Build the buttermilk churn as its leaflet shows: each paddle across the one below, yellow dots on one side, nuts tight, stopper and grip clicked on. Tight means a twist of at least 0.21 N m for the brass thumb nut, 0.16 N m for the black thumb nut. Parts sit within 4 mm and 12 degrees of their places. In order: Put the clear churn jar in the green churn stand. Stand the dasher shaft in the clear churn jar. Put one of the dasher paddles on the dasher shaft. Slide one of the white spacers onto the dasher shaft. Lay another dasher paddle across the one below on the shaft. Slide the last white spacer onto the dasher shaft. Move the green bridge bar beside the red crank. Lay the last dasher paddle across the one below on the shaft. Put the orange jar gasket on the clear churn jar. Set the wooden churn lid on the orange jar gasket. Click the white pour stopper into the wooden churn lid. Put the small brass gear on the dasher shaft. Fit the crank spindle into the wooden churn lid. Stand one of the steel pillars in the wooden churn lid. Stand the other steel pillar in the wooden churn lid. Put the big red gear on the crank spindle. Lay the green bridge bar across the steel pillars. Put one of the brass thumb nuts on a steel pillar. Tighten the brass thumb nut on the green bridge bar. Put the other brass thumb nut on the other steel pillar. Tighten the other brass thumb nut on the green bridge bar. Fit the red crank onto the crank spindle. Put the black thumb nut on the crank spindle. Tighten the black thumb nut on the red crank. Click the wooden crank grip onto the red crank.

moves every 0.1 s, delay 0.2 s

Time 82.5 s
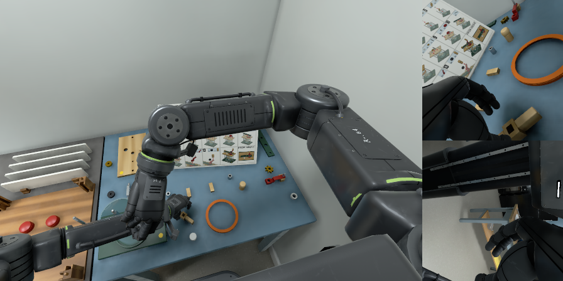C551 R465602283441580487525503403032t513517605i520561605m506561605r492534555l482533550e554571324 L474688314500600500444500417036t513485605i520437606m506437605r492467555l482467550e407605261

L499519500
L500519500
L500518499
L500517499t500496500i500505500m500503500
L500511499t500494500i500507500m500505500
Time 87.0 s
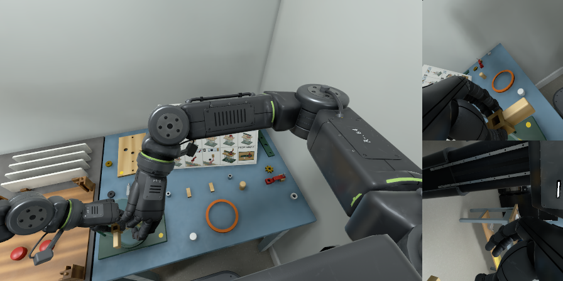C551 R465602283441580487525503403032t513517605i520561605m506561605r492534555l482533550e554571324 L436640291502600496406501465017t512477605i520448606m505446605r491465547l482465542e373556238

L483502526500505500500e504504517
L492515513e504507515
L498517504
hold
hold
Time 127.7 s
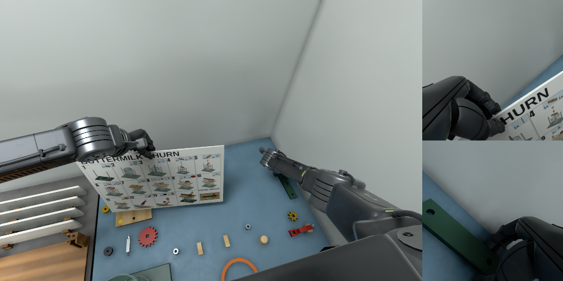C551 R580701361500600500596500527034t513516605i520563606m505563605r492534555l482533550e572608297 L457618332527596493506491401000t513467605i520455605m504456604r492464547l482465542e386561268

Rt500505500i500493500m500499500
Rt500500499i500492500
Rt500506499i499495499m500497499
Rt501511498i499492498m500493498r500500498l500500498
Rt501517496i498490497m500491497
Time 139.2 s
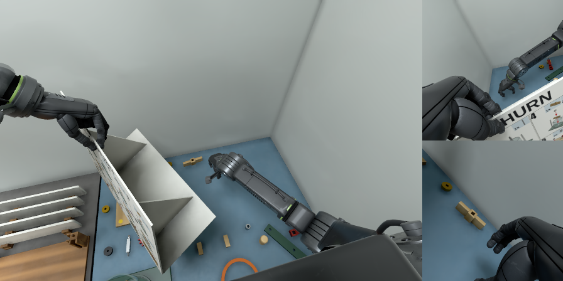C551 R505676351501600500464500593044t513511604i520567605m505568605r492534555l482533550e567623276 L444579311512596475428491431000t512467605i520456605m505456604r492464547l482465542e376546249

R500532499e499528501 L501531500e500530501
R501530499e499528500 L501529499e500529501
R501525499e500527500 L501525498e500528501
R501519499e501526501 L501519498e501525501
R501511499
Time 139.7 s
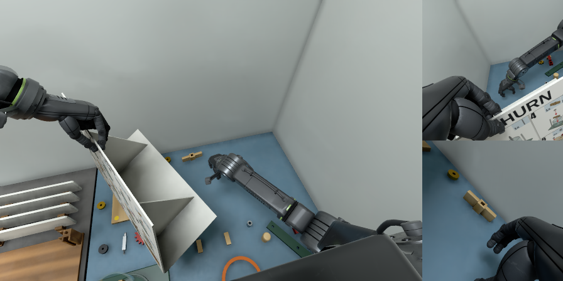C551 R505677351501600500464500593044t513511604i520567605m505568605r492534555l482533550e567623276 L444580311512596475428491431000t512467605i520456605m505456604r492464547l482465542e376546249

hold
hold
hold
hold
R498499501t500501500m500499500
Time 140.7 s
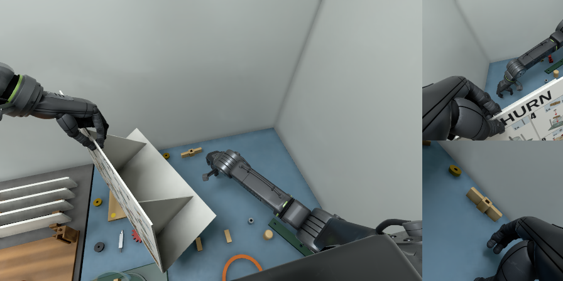C551 R500675357499600503464497593039t513514604i520566605m505566605r492534555l482533550e559621282 L444579311511596475428491431000t512467605i520456605m505456604r492464547l482465542e376545249

R458489543507500503500t500501500i500499500m500499500r500501500l499500500
R464490537506500503500t500506499i500496499m500496499r500501499l500500499
R472491529505500502500t500497500i501500500m500500501r500500501l500500501
R483494517
Ri500501501
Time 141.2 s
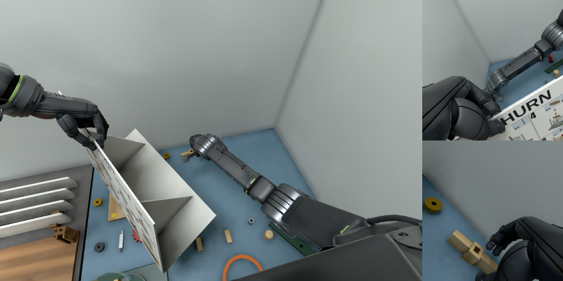C552 R484671374496599510464489593032t513518604i520563605m505563605r492534555l482533550e544616292 L444579311512596475428491431000t513467605i520456605m505456604r492464547l482465542e376544249

hold
hold
hold
hold
hold
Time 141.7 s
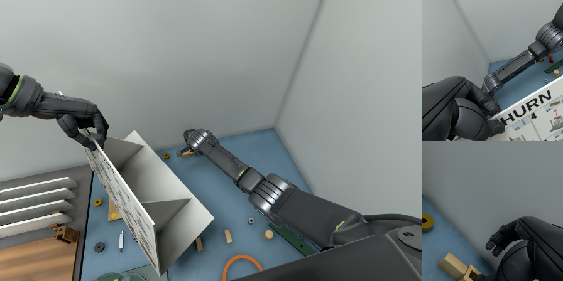C551 R479670378495599513464486592034t513516604i520563606m505563606r492534556l482533550e538613295 L444579311512596475428491431000t513467605i520456605m505456604r492464547l482465542e376545249

hold
R502499500
hold
hold
hold
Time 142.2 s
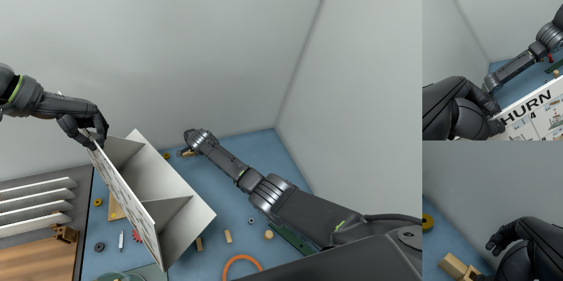C551 R479670378495599513464486592034t513516604i520563606m505563606r492534556l482533550e538612295 L444579311512596475428491431000t513467605i520456605m505456604r492464547l482465542e376545249

R503506496
R503513494
R504519493500501501500
R503519495
R502518497
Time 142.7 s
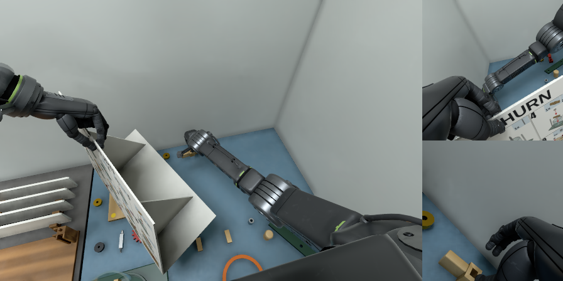C551 R480673378495599513464486592034t513516604i520563606m505563606r492534556l482533550e538613294 L444579311512596475428491431000t513467605i520456605m505456604r492464547l482465542e376545249

R501516498t500502500i500496499m500496499
R501511499t500504500i500494499m500494499 Lt501487496
Ri500494500
Rt500504500i500496500m500495500
Rt500503500i500496500m500496500
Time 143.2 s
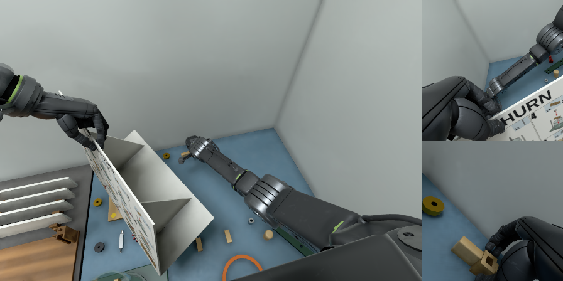C552 R480680377494599513465486593028t513518604i520559605m505559605r492534556l482533550e535612295 L444579311512596475428491431000t512467605i520456605m505456604r492464547l482465542e376545249

Rt500503500i500495500m500496500
Rt500503500m500495500
Rt500499500i500495500
Rt500503499i500499499m500499499
Rt500509498i499497499m500498498r500500498l500500498
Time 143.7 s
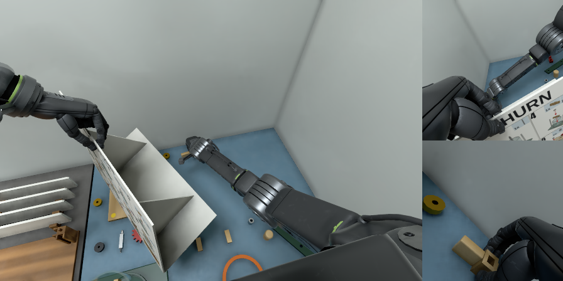C551 R480680377494599513465486593020t513521604i520554606m505554605r492534556l482533550e535612295 L444579311512596475428491431000t512467605i520456605m505456604r492464547l482465542e376545249

Rt501516496i499496498m500497498l501500498
Rt501514496m500495498r500500497
Rt501513497i499494498m499494498l501501498
R501494499i499493498m499493498r500500498l501500498
R501488499r500500498
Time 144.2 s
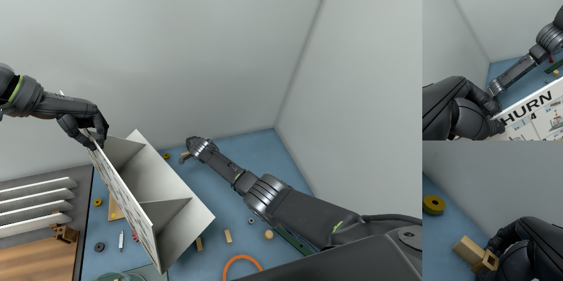C551 R480680377494599513465486593018t513523604i520553605m506554605r492534554l482533549e535612295 L444579311512596475428491431000t512467605i520456605m505456604r492464547l482465542e376545249

R502479498r500500498l500500498
R502475498
R502479498m500494498r500500498l500500498
hold
Rr500500498l500500498
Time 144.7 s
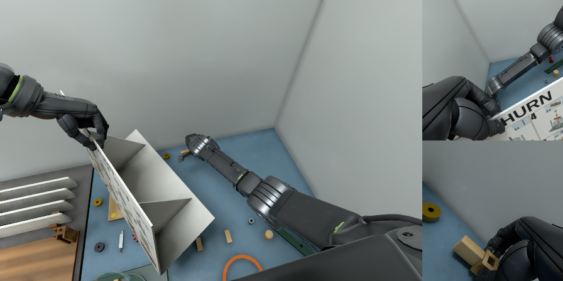C551 R480674377494599513465486593018t513523604i519553605m505553605r492534551l482533546e538614293 L444579311512596475428491431000t512467605i520456605m505456604r492464547l482465542e376545249

hold
hold
R505478489497500504500e518506497
R508457477494500507500r500501499l500501499e534510493
R511440467491499510500e547508495
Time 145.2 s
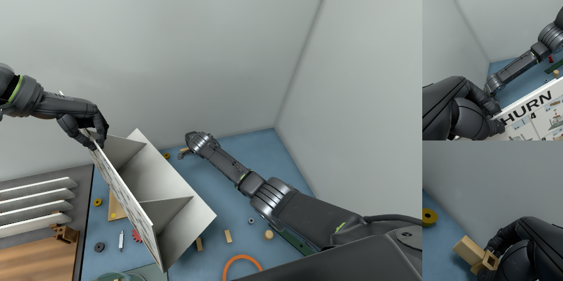C552 R480672376494599513465486593018t513523604i519553605m505553605r492534548l482533544e540614293 L444579311512596475428491431000t512467605i520456605m505456604r492464547l482465542e376545249

R512436463490499512500e545503496
R515437461489499512500
R519441460488499513500r499501499l500501500
R529449458489500512500
R540460455491501512500
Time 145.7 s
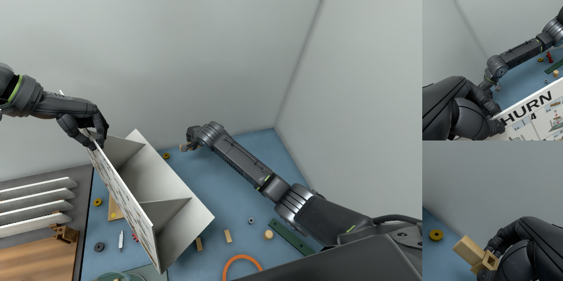C551 R484648363480598501466492594018t513523604i519553605m505553605r492534548l482534543e558617290 L444579311512596475428491431000t512467605i520456605m505456604r492464547l482465542e376545249

R551475454493503511500
R559487455495503511500
R563496457497503508500
R565499458500503505500
R565500459502503501500
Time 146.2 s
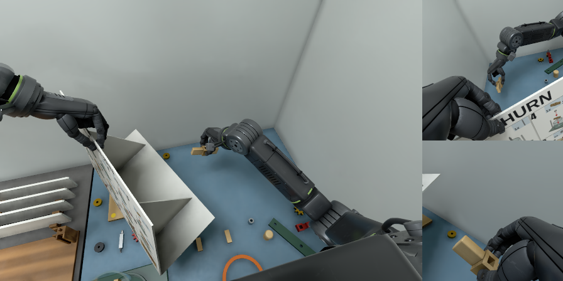C551 R501635345463593493470496595018t513523604i519553605m505553605r491535547l482535543e580618274 L444579311512596475428491431000t512467605i520456605m505456604r492464547l482465542e376545249

R565500459503503499500
R564501460504502497500 Lt502487495i498506497m500507496
R563502460504502496500
R562506459505501495500e540456437
R561511458505501494500e529456433
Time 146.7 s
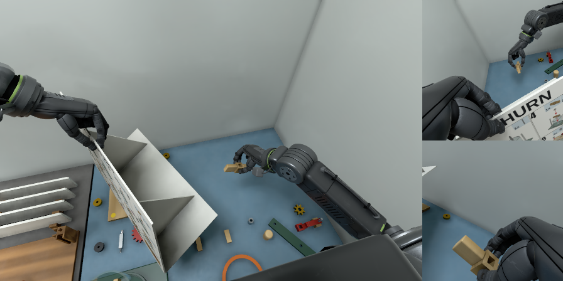C551 R528635329462592498474492596018t513523604i519553605m505553605r491535547l482535543e605606251 L444579311512596475428491431000t512467605i520456605m506456604r492464547l482465542e376545249

R560518458505499491500e520456435
R504500498500500500500
hold
R502499498
hold
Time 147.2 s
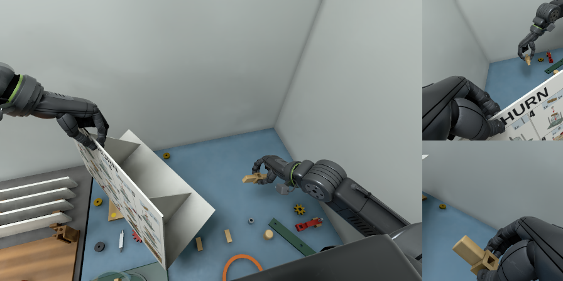C551 R536636323464593500475490596018t513523604i519553605m505553605r491535547l482535543e608602244 L444579312512596475428491431000t513467605i520455605m506456604r492464547l482465542e376545250

hold
Re495505498
Re484516490
Re471527483
Re461533479
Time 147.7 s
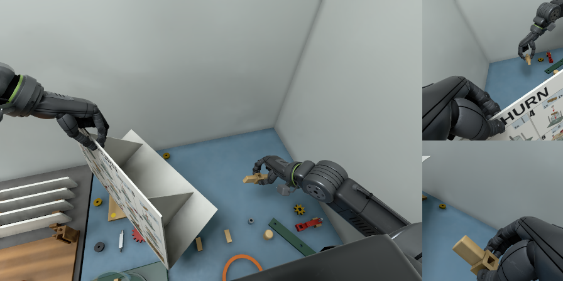C551 R537636323464593500475490596018t513523604i519553605m505553605r491535547l482535543e607603243 L444579312512596475428491431000t513467605i520455605m506456604r492464547l482465542e376545250

Re455534480
Re451532482
Re459525487
Li499506498
hold
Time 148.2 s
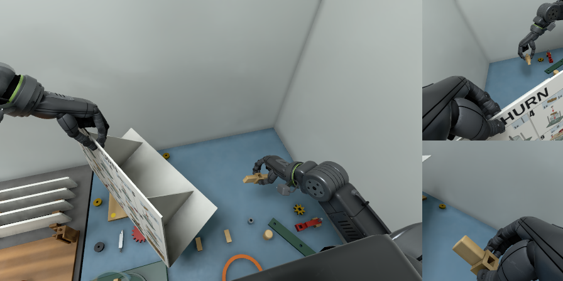C551 R537636323464593500475490596018t513523604i519553605m505553605r491535547l482535543e593614236 L444579312512596475428491431000t513467605i520455605m506456604r492464547l482465542e376545250

hold
hold
R503509481
R505518464
R507526449
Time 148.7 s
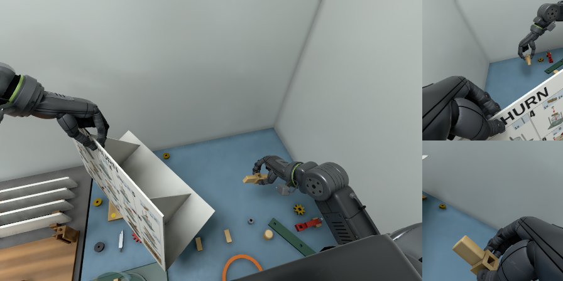C551 R537636323464593500475490596018t513523604i519553605m505553605r491535547l482535543e587617233 L444579312512596475428491431000t513467605i520455606m506456604r492464547l482465542e376545250

R507528445i500495498m500494497r500501500
R507529444
R507529446
R507528447e498463453
R507527450
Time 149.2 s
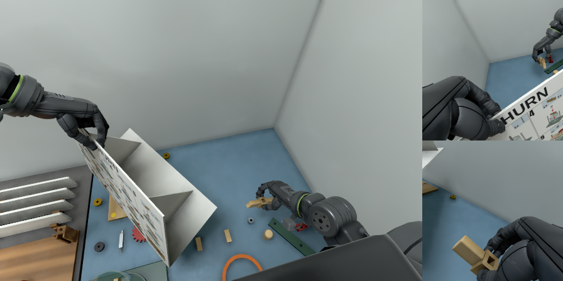C551 R539645305464593501475490596018t513523604i520553605m505553605r491536547l482535543e587608213 L444579312512596475428491431000t513467605i520455606m506456604r492464547l482465542e376545250

R507523456
R506518465
R504511478
hold
hold
